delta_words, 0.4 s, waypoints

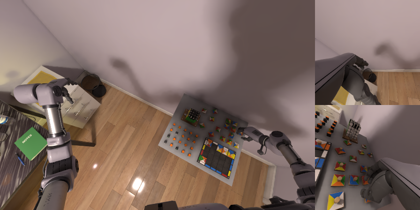R 598 884 110, -1 100 0, -47 -1 88, 23, tips 15 28 124, 22 66 125, 5 66 125, -11 40 66, -27 37 59. L -481 608 313, 0 100 0, 14 0 -99, 96, tips 15 12 123, 26 -105 124, 5 -106 125, -16 -106 122, -40 -102 103. Base. Camera 946, 0 93 36, 100 0 0

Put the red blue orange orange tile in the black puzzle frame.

R right 37 down 19 away 23 cw 15 tipright 1t500500500i500500500r500500500l500500500 L right 0
